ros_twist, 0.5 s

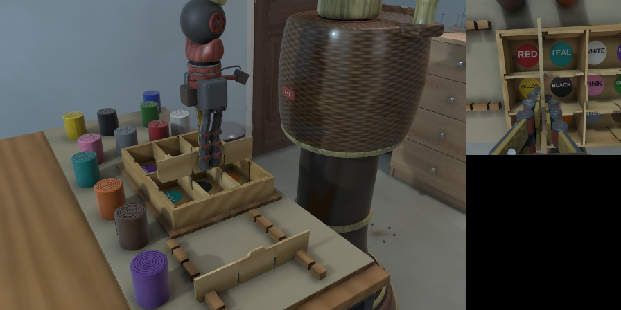R 505 180 872, 0 1 -100, 13 -99 0, 3. Base. Camera 757 877 1257, -36 -81 -45, -91 41 0

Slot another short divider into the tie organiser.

twist: {linear: {x: 0.001, y: -0.008, z: -0.008}, angular: {x: 0.00, y: 0.00, z: 0.00}}
gripper: {position: 0.000}
cmd_vel: {linear: {x: 0.000, y: 0.000}, angular: {z: 0.000}}
